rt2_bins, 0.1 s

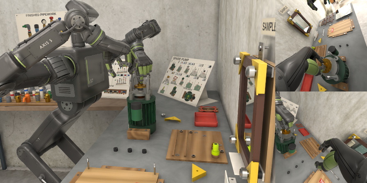R 373 -283 345, 1 25 -97, 81 56 16, 43, tips 15 18 124, 24 75 125, 6 76 126, -10 40 66, -22 40 60. L 329 6 250, 0 1 -100, -65 76 0, 1, tips 16 -36 124, 16 -59 125, 7 -44 66, -10 -41 58, -22 -41 53. Base. Camera 723 -1034 487, -36 90 -25, 93 36 -5

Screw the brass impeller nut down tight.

0 128 128 128 128 128 128 142 128 128 128 128 128 128 128 128 128 128 128 128 128 128 128 128 128 128 128 128 96 255 128 128 128 128 128 128 128 128 127 128 128 128 128 127 127 128 128 128
